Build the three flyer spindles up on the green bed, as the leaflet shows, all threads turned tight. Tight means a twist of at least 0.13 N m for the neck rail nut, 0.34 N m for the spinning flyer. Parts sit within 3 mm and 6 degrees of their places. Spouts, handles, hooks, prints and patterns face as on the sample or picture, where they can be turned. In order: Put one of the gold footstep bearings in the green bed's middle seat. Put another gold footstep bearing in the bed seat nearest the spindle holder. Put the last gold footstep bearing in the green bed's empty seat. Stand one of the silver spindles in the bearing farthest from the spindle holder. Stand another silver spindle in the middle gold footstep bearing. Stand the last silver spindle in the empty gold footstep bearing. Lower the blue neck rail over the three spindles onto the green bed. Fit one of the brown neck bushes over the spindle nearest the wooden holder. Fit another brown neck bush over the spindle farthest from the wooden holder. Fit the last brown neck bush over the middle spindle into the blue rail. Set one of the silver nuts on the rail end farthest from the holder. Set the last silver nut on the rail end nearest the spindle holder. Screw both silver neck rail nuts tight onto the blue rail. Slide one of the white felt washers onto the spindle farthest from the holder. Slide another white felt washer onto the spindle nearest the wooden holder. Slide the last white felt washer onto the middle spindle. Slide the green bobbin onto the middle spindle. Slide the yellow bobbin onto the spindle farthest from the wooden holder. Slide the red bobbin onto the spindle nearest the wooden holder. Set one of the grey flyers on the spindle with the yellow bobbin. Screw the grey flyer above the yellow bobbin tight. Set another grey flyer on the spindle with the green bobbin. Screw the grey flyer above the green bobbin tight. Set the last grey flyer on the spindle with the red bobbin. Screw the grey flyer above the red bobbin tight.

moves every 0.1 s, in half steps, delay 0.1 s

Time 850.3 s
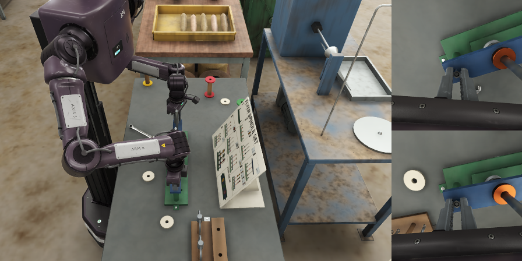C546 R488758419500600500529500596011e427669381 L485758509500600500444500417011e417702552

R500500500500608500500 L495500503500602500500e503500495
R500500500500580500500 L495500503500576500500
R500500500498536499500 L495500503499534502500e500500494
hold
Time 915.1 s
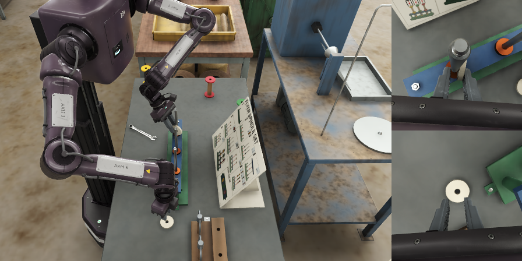C546 R480767394499600501543500590024e417662376 L483753490546585475454499411019e510651541

hold
L489500512
L488500513
L486500513
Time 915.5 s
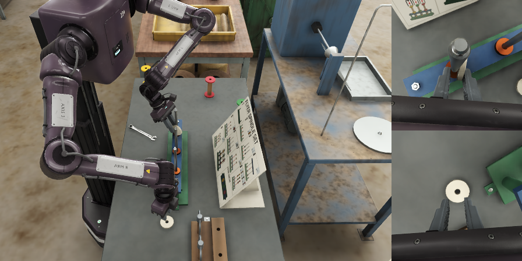C546 R480767394499600501543500590024e417662376 L483753491546585475454499411019e510651541

L488500513
L494498509500498500497
L497500503
L496500501
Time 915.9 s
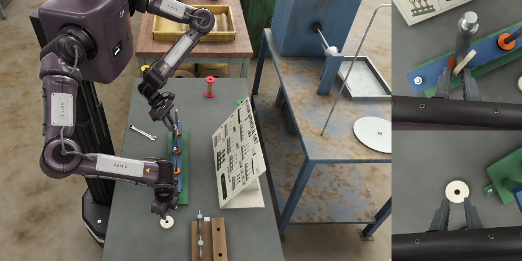C546 R479767395499600501543500590024e417662376 L481753493546586476454499411017e509652542

L495500503502500501509
L493498504
L493498504500500500497
hold
